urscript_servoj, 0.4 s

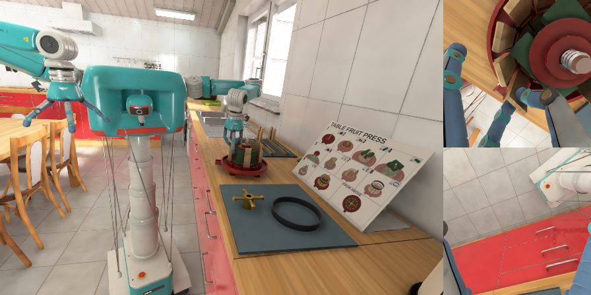R joints 105 74 -88 122 111 -82 -30, 372 -240 245, 1 0 -100, -13 99 0, 126, tips 0 -95 108, 95 0 109, 0 95 109, -93 0 110. L joints 62 82 -63 123 -85 90 117, 344 350 130, -13 6 -99, 48 88 -1, 2, tips 0 7 122, 76 0 121, 0 -8 122, -75 0 122. Torso joints 533. Base. Camera 1104 -155 416, -81 48 -32, 49 87 8
servoj([1.8291, 1.2853, -1.5347, 2.1290, 1.9330, -1.4245, -0.5315]) # right
rq_move(0) # right
set_thumb([0.000, -0.095, 0.108]) # right
set_index([0.095, 0.000, 0.109]) # right
set_middle([0.000, 0.095, 0.109]) # right
set_ring([-0.093, 0.000, 0.110]) # right
servoj([1.0876, 1.4265, -1.1037, 2.1536, -1.4920, 1.5749, 2.0344]) # left
rq_move(251) # left
set_thumb([0.000, 0.007, 0.122]) # left
set_index([0.076, 0.000, 0.121]) # left
set_middle([0.000, -0.008, 0.122]) # left
set_ring([-0.075, 0.000, 0.122]) # left
set_torso([0.533])
set_base([0.000, 0.000, 0.0000])

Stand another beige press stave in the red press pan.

set_index([0.095, 0.000, 0.108]) # right
set_ring([-0.095, 0.000, 0.108]) # right
servoj([1.0749, 1.4228, -1.1104, 2.1537, -1.5079, 1.5634, 2.0345]) # left
rq_move(255) # left
set_thumb([0.000, -0.005, 0.115]) # left
set_index([0.076, 0.000, 0.122]) # left
set_middle([0.000, 0.009, 0.111]) # left
set_ring([-0.076, 0.000, 0.121]) # left
set_base([0.000, 0.000, 0.0001])
